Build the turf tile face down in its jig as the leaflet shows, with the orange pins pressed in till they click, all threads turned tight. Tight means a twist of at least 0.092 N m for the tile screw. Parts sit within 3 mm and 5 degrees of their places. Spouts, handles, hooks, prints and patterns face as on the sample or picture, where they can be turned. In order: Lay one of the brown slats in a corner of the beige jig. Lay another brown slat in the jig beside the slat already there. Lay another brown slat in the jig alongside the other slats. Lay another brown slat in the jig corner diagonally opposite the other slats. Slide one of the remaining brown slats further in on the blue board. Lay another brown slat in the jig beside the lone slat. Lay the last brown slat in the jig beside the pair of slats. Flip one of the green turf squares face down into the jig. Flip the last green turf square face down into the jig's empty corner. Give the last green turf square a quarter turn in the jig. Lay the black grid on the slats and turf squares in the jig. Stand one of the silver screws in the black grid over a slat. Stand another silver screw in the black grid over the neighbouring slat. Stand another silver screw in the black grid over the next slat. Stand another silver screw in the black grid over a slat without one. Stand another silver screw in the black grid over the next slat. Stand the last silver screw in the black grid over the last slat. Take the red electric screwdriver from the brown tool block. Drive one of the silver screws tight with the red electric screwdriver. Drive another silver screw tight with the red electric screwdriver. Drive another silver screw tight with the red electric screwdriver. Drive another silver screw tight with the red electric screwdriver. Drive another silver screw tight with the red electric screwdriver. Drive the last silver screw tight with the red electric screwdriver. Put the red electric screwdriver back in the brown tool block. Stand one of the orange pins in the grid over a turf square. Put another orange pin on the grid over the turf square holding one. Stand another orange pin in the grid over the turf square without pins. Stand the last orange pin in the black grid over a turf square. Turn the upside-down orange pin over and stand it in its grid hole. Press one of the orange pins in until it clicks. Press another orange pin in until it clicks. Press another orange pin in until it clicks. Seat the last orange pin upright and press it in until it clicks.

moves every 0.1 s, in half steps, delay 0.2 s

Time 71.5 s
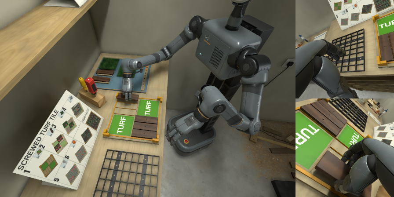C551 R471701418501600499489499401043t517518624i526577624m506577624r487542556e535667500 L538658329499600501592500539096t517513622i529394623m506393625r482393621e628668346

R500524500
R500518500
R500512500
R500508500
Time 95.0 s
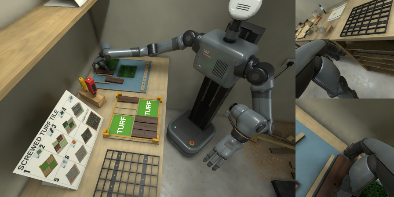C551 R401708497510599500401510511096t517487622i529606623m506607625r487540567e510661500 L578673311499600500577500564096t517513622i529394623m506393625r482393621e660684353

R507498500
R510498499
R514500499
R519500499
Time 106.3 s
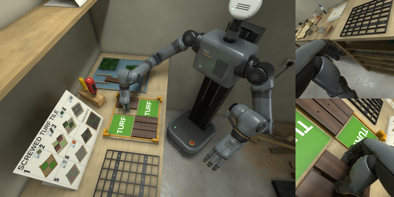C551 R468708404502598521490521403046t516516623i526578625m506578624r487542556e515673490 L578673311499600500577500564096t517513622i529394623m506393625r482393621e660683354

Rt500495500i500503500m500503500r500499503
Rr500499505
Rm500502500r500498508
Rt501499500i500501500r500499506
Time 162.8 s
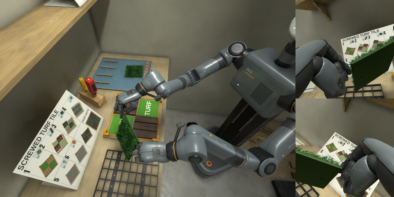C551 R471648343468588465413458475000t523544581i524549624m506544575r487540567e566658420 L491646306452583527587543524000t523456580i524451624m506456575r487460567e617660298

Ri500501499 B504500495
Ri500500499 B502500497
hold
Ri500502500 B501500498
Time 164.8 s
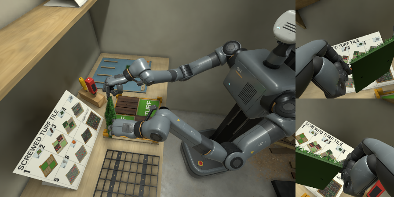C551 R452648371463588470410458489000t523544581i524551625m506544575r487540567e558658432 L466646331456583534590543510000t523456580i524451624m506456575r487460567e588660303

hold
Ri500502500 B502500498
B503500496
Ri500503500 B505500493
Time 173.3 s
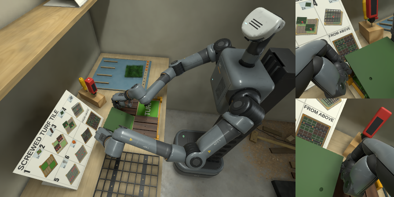C551 R451698390477597491408482535000t523544581i524549624m506544575r487540567e549663450 L444695348502588548591518464000t523456580i524451624m506456575r487460567e553671307

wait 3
Ri500503500
hold
R501502494 L506504506
R503512495 L513516505
R505522496 L519528504
R507530495 L519532504
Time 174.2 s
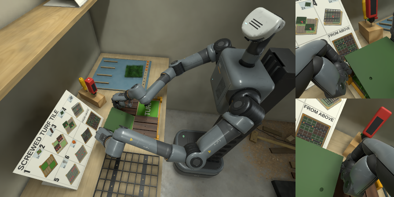C551 R451699390477597490408482535000t523544581i524549624m506544575r487540567e549663450 L445696348502588548591518463000t523456580i524451624m506456575r487460567e553671307

R510532494 L514532504
R507528495 L507526504
R505518496 L504518505
R502508497 L501508505
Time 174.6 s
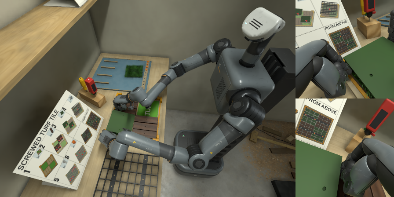C551 R453705390477597490408482535000t523544581i524549624m506544575r487540567e551666450 L448703348502588548591518464000t523456580i524451624m506456575r487460567e557674306

hold
Ri500501500
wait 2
Li500494501
L501500503
R503502499 L500500500
R502500504 L499498495
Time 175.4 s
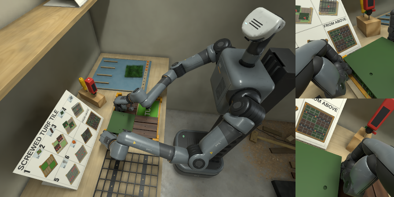C551 R453706390477597490408482535000t523544581i524549624m506544575r487540567e552666450 L448704348502588548591518463000t523456580i524451624m506456575r487460567e557675307

R502498508 L498496492
R505494512 L500492488i500497501
R511482509i500499500 L505482491i500501500
R517466503 L510470494i500503499
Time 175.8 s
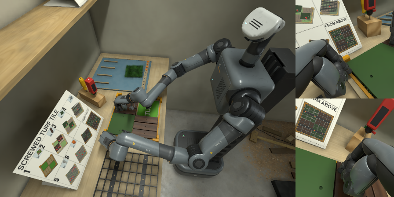C551 R453706391477597490408482535000t523544581i524549624m506544575r487540567e552667451 L448704347502587548591518463000t523456580i524449625m506456575r487460567e557674306

R525448501e497492521 L517452494i500504499
R532438500i500499500 L522442494i500503499
R528446500 L519448495
R521464500 L511466497
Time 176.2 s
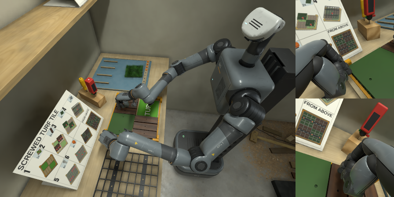C551 R458698392477597490408482535000t523544581i524548624m506544575r487540567e552667455 L450696345502588548591518463000t523455580i524451624m506456575r487460567e558674304

R509482501 L504484498
hold
hold
hold
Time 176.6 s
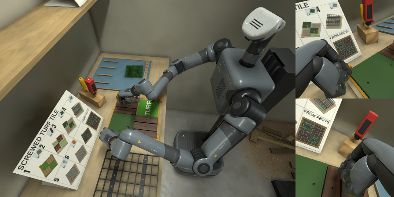C551 R461691392477597490408482535000t523544581i524548624m506544575r487540567e552666457 L452690344502588548591518463000t523456580i524452624m506456575r487460567e560673301

hold
hold
hold
L499498502
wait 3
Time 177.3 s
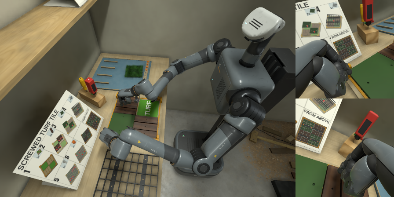C551 R461691392477597490408482535000t523544581i524548624m506544575r487540567e552666457 L452690344502587548591518463000t523456580i524452624m506456575r487460567e559673301

Le503488483
Le503466458
L500498500e502448444
Le501440445
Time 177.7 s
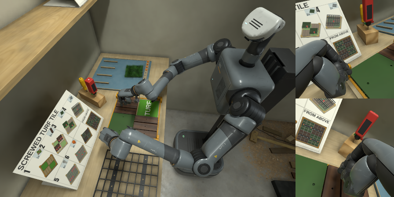C551 R461691392477597490408482535000t523544581i524548624m506544575r487540567e552666457 L452690345502588548591518463000t523456580i524452624m506456575r487460567e559672300

Le500436452
Le496432459
Le494434466
L500498500e492434474
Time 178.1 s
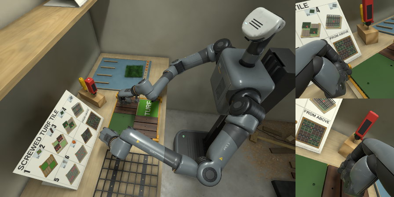C551 R461691392477597490408482535000t523544581i524548624m506544575r487540567e552666457 L452690345502588548591518463000t523456580i524452624m506456575r487460567e559660288

Le489438482
Le489436487
Le489438491
Le489442496
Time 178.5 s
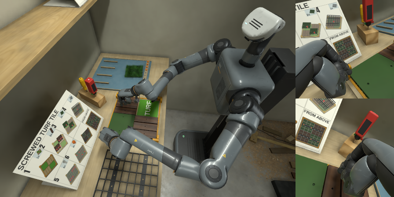C551 R461691392477597490408482535000t523544581i524548624m506544575r487540567e552666457 L452690345502588548591518463000t523456580i524452624m506456575r487460567e558645283

Le488446500
Le489450503
Le487456506
hold
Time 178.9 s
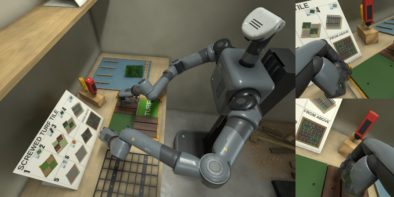C551 R461691392477597490408482535000t523544581i524548624m506544575r487540567e552666457 L452690344502588548591518463000t523456580i524452624m506456575r487460567e555633282

L500498500
hold
hold
hold
R503500518 L505500519
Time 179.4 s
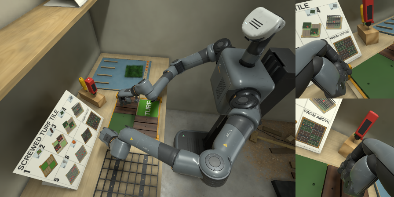C551 R461691392477597490408482535000t523544581i524548624m506544575r487540567e552666457 L452690344502588548591518463000t523456580i524452624m506456575r487460567e554627282

R508500539499498502500 L509500540499498502500
R513500570497496501500 L514500568499494502500
R516500592497496501500e533512579 L518500589499494502500e476454521
R516500592497496501500e536506578 L519500592499496502500e474458524
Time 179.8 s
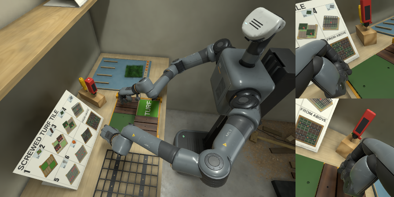C551 R462691397477597489408481534000t523544581i524548624m506544575r487540567e553667461 L453690350501588548592518464000t523456580i524452624m506456575r487460567e553626283

R512500579497496501500e533504563 L518500577499496502500e485498514
R511502564498496499500e532502553 L519502567500496500500e495536504
R514500573497496501500 L520502574500496500500
R515500594499494502500 L519500592499494502500
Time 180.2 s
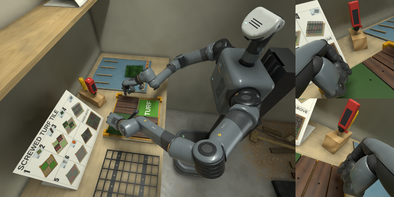C551 R465692416477596486407482532000t523544581i524548624m506544575r487540567e561669476 L458690368499589546592518466000t523456580i524452624m506456575r487460567e549620287

R517502611497494501500 L522500610498492503500
R519502615497494501500e561484574 L523498612498492503500
R519502610497494501500e563476571 L524498611499494502500
R520500606497494501500e563474562 L523500608499494502500
